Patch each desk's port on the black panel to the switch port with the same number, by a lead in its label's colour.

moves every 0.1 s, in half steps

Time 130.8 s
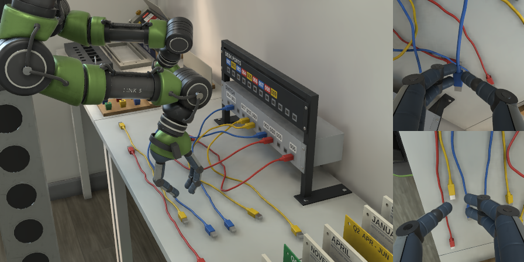C526 R488659510518598504592482535018t500482645i512517647m488517647e421572478 L483654610515599502422511562007t500512644i512489646m488487647e402580598

L562502462497546497500
L562504462497546497500
L560504461497544497500
L560502461497544497500
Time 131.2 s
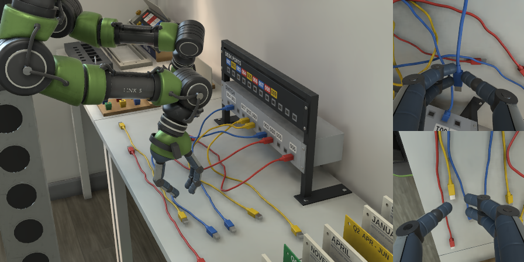C526 R488659510518598504592482535018t500482645i512517647m488517647e421572478 L492654604516599496440513579007t500512644i512489646m488487647e410580599

L563502461497544497500
L567502465497542497500
L576504479497536497500
L583504494499528499500
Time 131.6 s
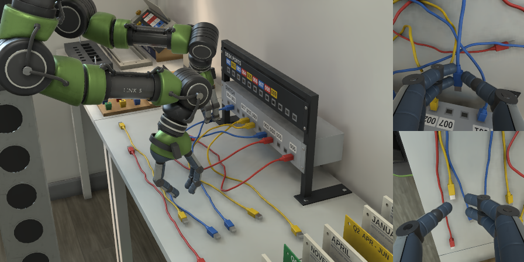C526 R488659510518598504592482535018t500482645i512517647m488517647e421572478 L505655597515598490463515592007t500512644i512489646m488487647e419581598

L579504510499516499500
L568502519
L541500515
hold
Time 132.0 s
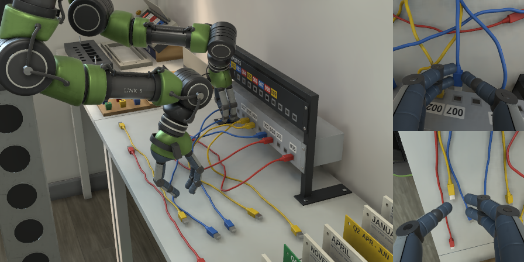C526 R488659510518598504592482535018t500482645i512517647m488517647e421572478 L518656600515598488470516594007t500512644i512489646m488487647e430580597

L501498501
hold
hold
hold
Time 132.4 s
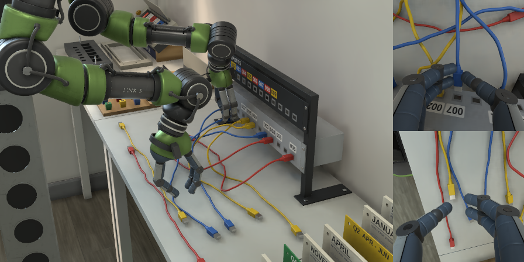C526 R488659510518598504592482535018t500482645i512517647m488517647e421572478 L518656600515598489470516594007t500512644i512489646m488487647e431580597

L500500500
R504510493497500503500t500505500i500494500m500495500 L503500503500502500500
R512526479493500507500 L509500505499508499500
R521544464486500512500t500505500i500494500m500495500 L514498508497510497500
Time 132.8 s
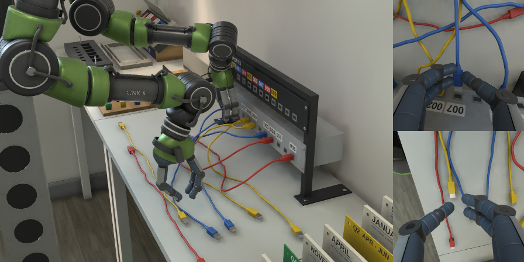C526 R489661508516599503592484536012t500485645i512513647m488514647e422573480 L519656600515598488471516594007t500512644i512489646m488487647e431579597

R526554456483500514500t500505500i500494500m500495500 L519498510497508500500
R525556460485500513500t500505500i500494500m500495500 L521498510
R518552470489500509500t500505500i500494500m500495500 L520500508500502500500
R510544481493500504500t500505500m500495500 L520500508
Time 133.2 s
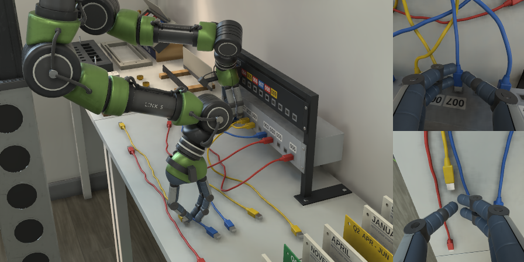C526 R493672501508599494593495537000t500491646i512506647m488508647e431577487 L523656602515598486475517595007t500512644i512489646m488487647e435579597

R504536490496500501500t500501500i500498500m500499500 L519498507
R500524497t500505498i500495498m500495498 L523496508
R500512500t500511494i500490495m500491496 L526498511
Rt500518491i500485493m500486494 L528498511
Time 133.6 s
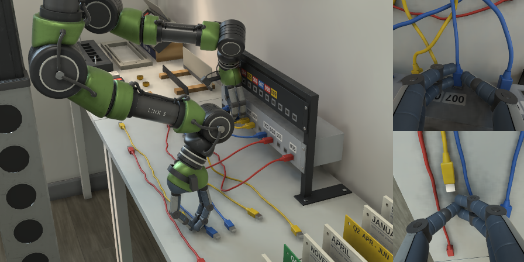C526 R493676500507599492593496537000t500495644i512503646m488505646e434578488 L524656603514598486475517595007t500512644i512489646m488487647e438578597

Rt500514493i500488494m500489495
Rt500506497i500494497m500496498
Rt500499501i500499500m500501501
Rt500498501i500501500m500502501 L514498505
Rt500499500 L509498503
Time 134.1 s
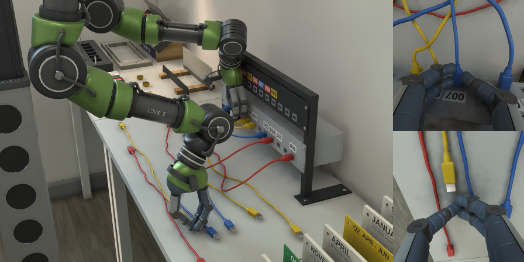C526 R493676499508599492593496537000t500495644i512503646m488504646e434578488 L525656603514598486475517595007t500512644i512488646m488487647e439578597

L503500500
Ri500499500m500499500 L497500497
L494500497
Rt500501500
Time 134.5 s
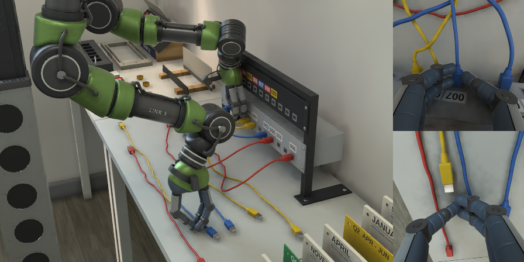C526 R494676500507599492593496537000t500495644i512503646m488504646e434578488 L525656603515598486475517595007t500512644i512489646m488487647e437578597

Ri500499499
hold
Rt500502500i500498499
hold
hold
Rm500499499
R497498500
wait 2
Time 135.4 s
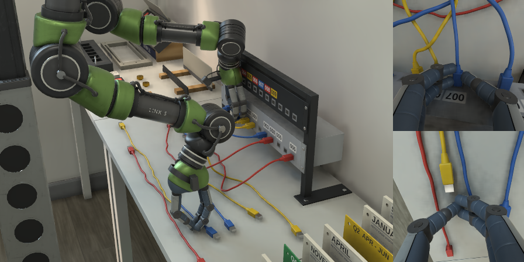C526 R494676500507599492593496537000t500495645i512503646m488504646e434578488 L525656603515598487475517595007t500512644i512489646m488487647e437578597

R497500500
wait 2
Rt500500499i500499500m500501500 Lt500486494i500512495m500514494
Rt500494500i500506500m500506500 L499500499t500494498i500505498m500507497
R496500499t500487501i500513501m500512501 Lt500503501i500497500m500499499
Rt500485501i500515500m500513500 L499496499t500506502i500494501m500496500
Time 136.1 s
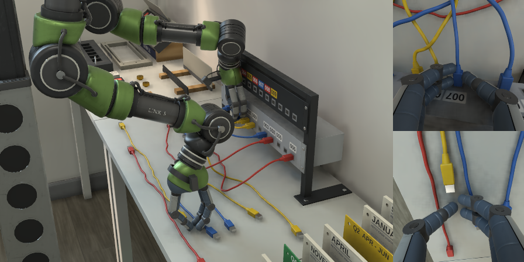C526 R493676500507599492593496537006t500488645i512510646m488511646e434578488 L525656603515598487475517595010t500514644i512487646m488486647e437578597

R493500499m500510501 L490478496t500506502i500494501m500496500
Ri500508500 L479460493500496500500t500505501
R493498499t500496500i500503500 L459460491499484501500t500502500i500498500m500499500
R493498499t500497501m500501500 L445470488499472501500
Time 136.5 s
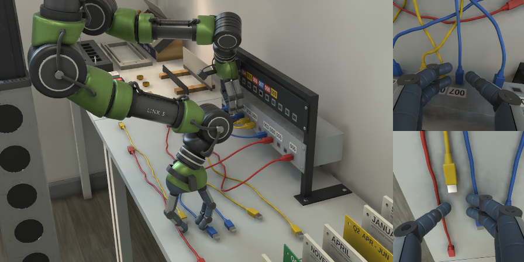C526 R493676500507599492593496537022t500480645i512519646m488518647e433578488 L522651602515598487472517594019t500519646i512483647m488483647e433579597

R492500500 L436482488499462501500t500499500
Rt500500501 L433490489499458501500
R494500500t500501500 L435494490499458501500i500501500
R493500502 L435498490499458501500
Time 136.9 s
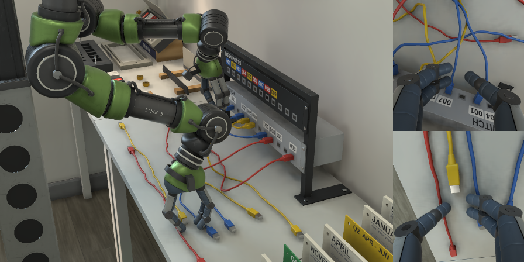C526 R492676500507599492593496537022t500480646i512519646m488519647e433577488 L509648600518598491447518583018t500518646i512483647m488483647e424580597

R492500506 L436502491497460500500
R490500513 L435506493497460500500
R486500526 L435508496497460497500
R484500537 L435510496496460496500
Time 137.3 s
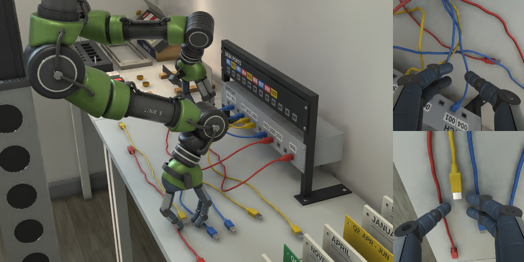C526 R490676503507599492593496537022t500480645i512519646m488519647e432577486 L498649598521598494428519566018t500518646i512483647m488483647e415581598

R481500543 L435512496496462496500
R482500541 L436512497496462496500
R485502538 L439512497494462497500
R488502533t500499500 L441512498496462499500
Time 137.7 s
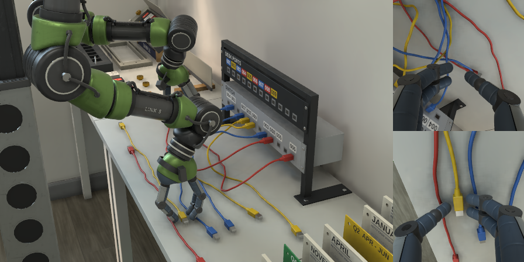C526 R487676510508599492593496537022t500480645i512519646m488519647e435577483 L487651598525597497415523547018t500518646i512483647m488483647e405580599

R490502521 L442512497494462500500
L442510497494460500500
L442510497494460500500
R500502500 L441510495496460501500
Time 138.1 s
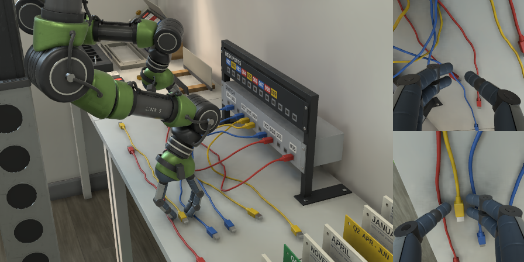C526 R486676512507599492593496537022t500480645i512519646m488519647e436578482 L478653597525597500407524526018t500518646i512483647m488483647e396579600

L442510497496462501500
Rt500498501 L442512497497462503500
L443512498496462504500
L443510495496462504500
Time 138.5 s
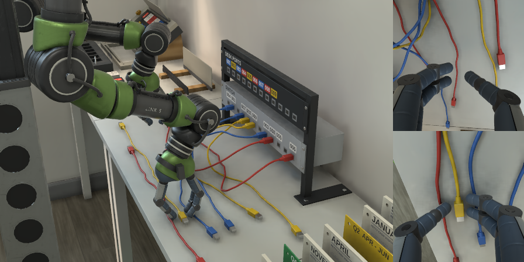C526 R486676512507599492593496537022t500480645i512519646m488519647e436578482 L467655597523597504403523503018t500518646i512483647m488483647e388576600

L443510495497462506500
Rt500498501 L442510497497462506500
L442512497497462506500
L442512497496462504500
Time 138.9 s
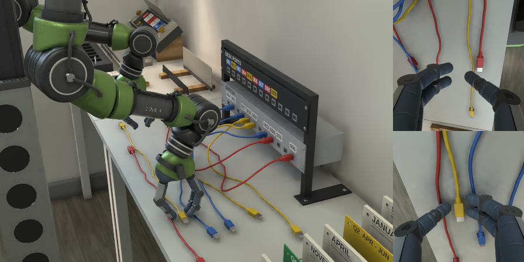C526 R486676512507599492593496537022t500480645i512519646m488519647e436578482 L456658596518598507405519476018t500518646i512483647m488483647e381574600

L448510497497466503500
L456508497499472501500
L473504499500482500500
Rt500497501
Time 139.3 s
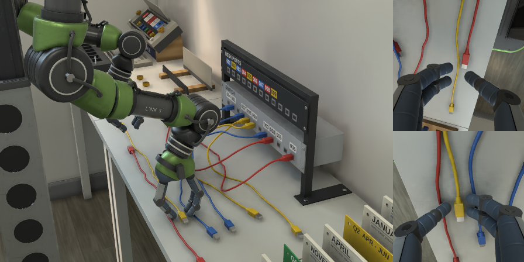C526 R486676512507599492593496537022t500480645i512519646m488519647e436578482 L449659596516598509409518462018t500518646i512483647m488483647e375571599

hold
hold
Rt500503501i500496500m500496500
R500504497t500504500m500495500
Rt500505500i500495500m500495500
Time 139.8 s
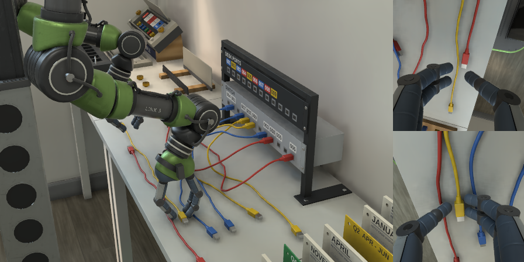C526 R486676512507599492593496537017t500482646i512516646m488516647e436577482 L448659596516598509410518461018t500518646i512483647m488483647e375571599

Rt500506500i500495500m500495500
Rt500505500i500495500m500495500
Rt500505500i500495500m500494500 L501500499
Rt500499500i500495500m500500499
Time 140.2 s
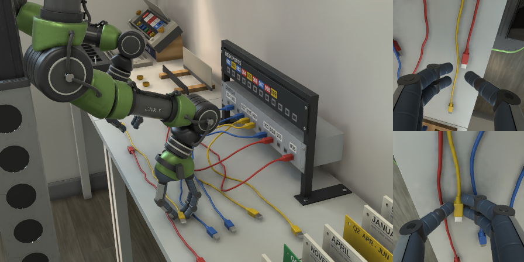C526 R486676512507599492593496537010t500485646i512512647m488513648e436577482 L448659596516598509410518461018t500518646i512483647m488483647e375571599

Rt500504498i500498499m500496498
Rt500511495i500493497m500491496
R503500500t500519492i500489495m500486495
R504478501500498497500t500520491i500487494m500484493
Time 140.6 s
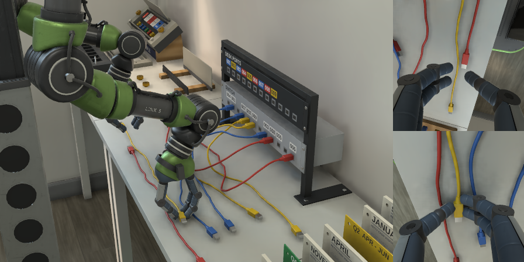C526 R486676512507599492593496537008t500487645i512511646m488512647e436578482 L449659596516598509410518461018t500518646i512483647m488483647e375571599

R506454503501494496500i500487494
R510442510504482493500
R516446518505470491500
R520454525505460489500
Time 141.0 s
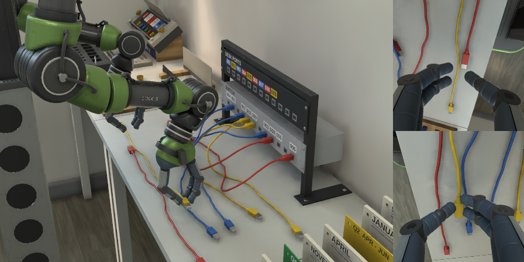C526 R489667514512599496587491548007t500488645i512511646m488513647e433576479 L449659596516598509410518461018t500518646i512483647m488483647e375571599

R523460525505456489500
R523462525504456490500
R525462526504456493500
R526464528503456494500
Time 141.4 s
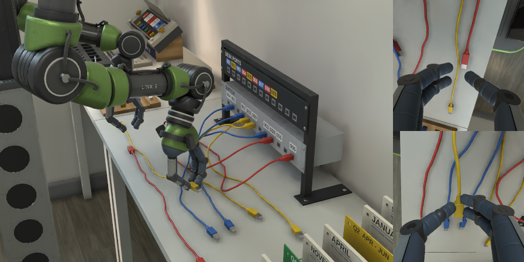C526 R493660519518598503570485570007t500488645i512511646m488513647e434576475 L449659596516598509410518461018t500518646i512483647m488483647e375571599

R527468529501456496500
R530472529500456494500
R530478529499456496500
R533482532499456496500
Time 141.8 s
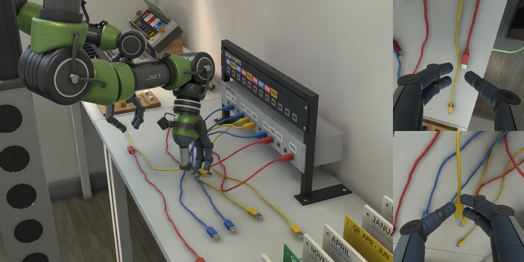C526 R498655524519598508551483584007t500488645i512511646m488513647e437577476 L449659596516598509410518461018t500518646i512483647m488483647e375571599

R536486532499454499500
R540492533497454500500
R543498536494456503500
R546500539494456503500
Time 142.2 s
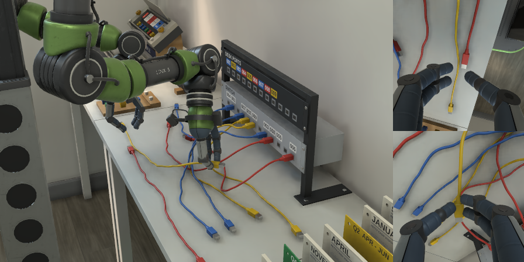C526 R506654531516598511522485597007t500488645i512511646m488513647e442578480 L449659596516598509410518461018t500518646i512483647m488483647e375571599

R546502539494456503500
R547504537497456503500
R546504536499456501500
R544502535501456501500
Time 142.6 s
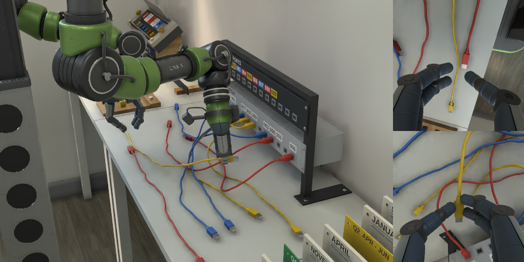C526 R513654537511599513498487599007t500488645i512511646m488513647e448580487 L449659596516598509410518461018t500518646i512483647m488483647e375571599

R543502536503456500500
R546502536503456500500
R549504536503456500500
R562504537503464500500
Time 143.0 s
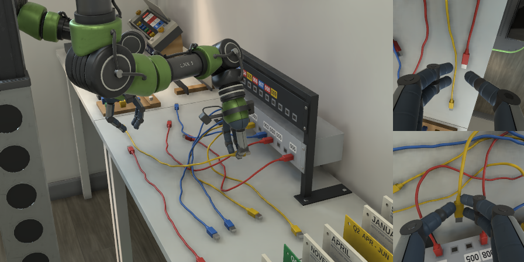C526 R522655545505598517468486594007t500488645i512511646m488513647e453581492 L449659596516598509410518461018t500518646i512483647m488483647e375571599

R571504538503472500500
R574504535501484499500
R567502528
R543500516
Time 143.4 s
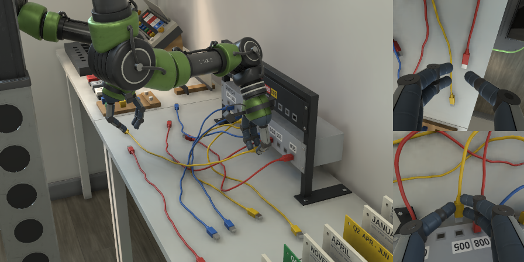C526 R535656551504598518459485590007t500488645i512511646m488513647e462580500 L449659596516598509410518461018t500518646i512483647m488483647e375571599

hold
hold
hold
hold
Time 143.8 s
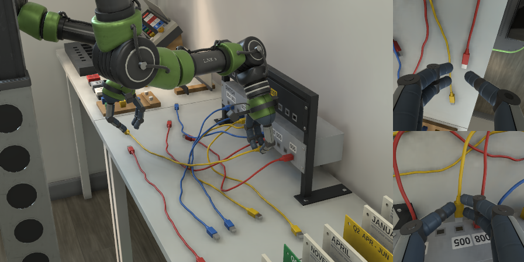C526 R537656552504598518459485590007t500488645i512511646m488513647e464580502 L449659596516598509410518461018t500518646i512483647m488483647e375571599

R499500499
R503500500500496500500 L500510497499500504500t500502500i500498500m500498500
R511500503497492500500 L501530493500502511500
R517500505496490499500 L504550490502504518500i500498500
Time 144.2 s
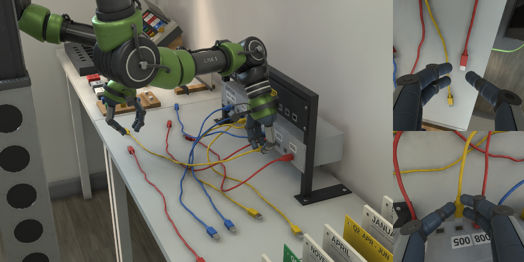C526 R538656552504598517456486589007t500488645i512511646m488513647e464580502 L449662595512599509409514461021t500519646i512482647m488481647e377572599

R523498508 L504562487503506523500
R523498508499496499500 L504560490503504520500
R521498507500498500500 L501552493503502514500
R519498507 L499542496502502507500
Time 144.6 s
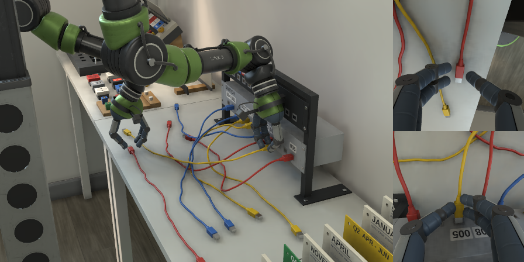C526 R542656553503599516454487588007t500488644i512510646m488513647e467580505 L449673594501599511407505463022t500520646i512481647m488481647e388576600

R519498507 L497532497
R523498508 L497520497
R528498511 L499510499
R528498511
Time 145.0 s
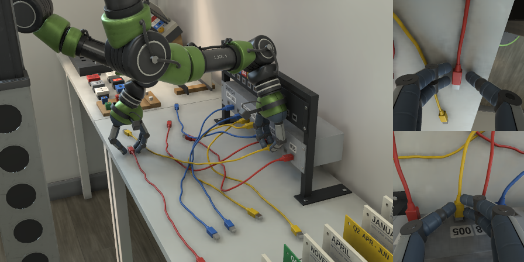C526 R543656554502599516454487588007t500488644i512511646m488513647e470579507 L448676593501599511407505464021t500519645i512481647m488481647e391577600

L503502500t500501500
hold
hold
R517498508
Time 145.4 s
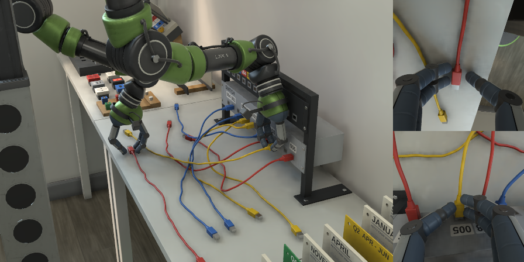C526 R544656554502599516454487588007t500488644i512511646m488513647e470579507 L448676593501599511407505464021t500519645i512481647m488481647e391577600

R511498505 Lt500502501
R501500501
R497500500
R493500499 Lt500501500
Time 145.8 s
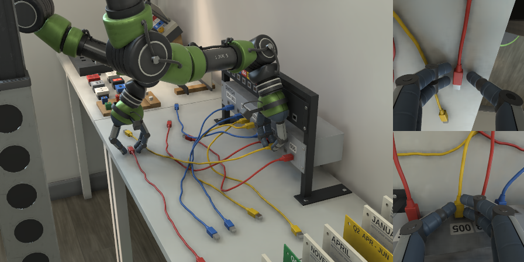C526 R544656554503599516454487588007t500488644i512511646m488513647e470579507 L449676593500599511407504464023t500521646i512481647m488481647e391577600

hold
R496500499
hold
Lt500499500
hold
R500500500
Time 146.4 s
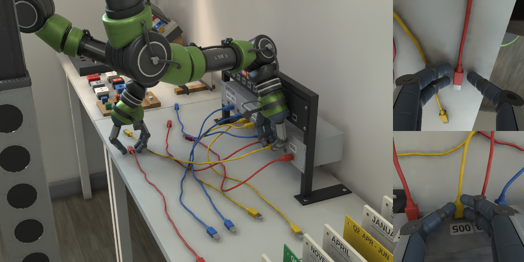C526 R544656554504599517454487588007t500488644i512511646m488513647e469579506 L449676593500599511407504464023t500521645i512481647m488481647e391577600

R509500503 Lt500498500
R516500507
R524500509
R526500511
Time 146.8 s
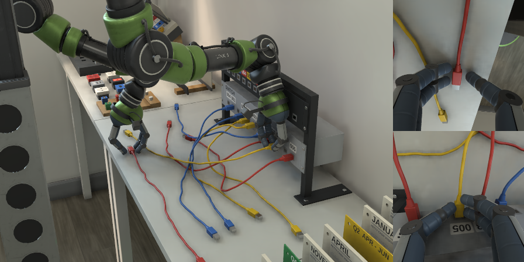C526 R544656554502599516454487588007t500488644i512511646m488513647e471579507 L448676593501599511407504464021t500519645i512481647m488481647e391577600

R526498511
R524500509
hold
R519500507 Lt500501501
R510500504 Lt500502501
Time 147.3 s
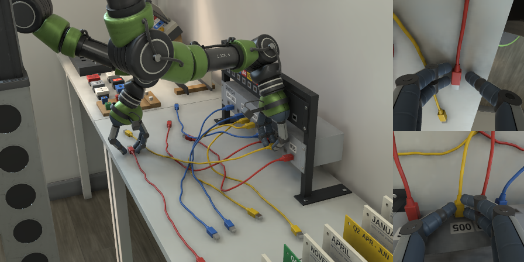C526 R544656554502599516454487588007t500489644i512511646m488513647e471579508 L448676593501599511407505464021t500519645i512481647m488481647e391577600

R503500503
R496500499
R491500497
hold
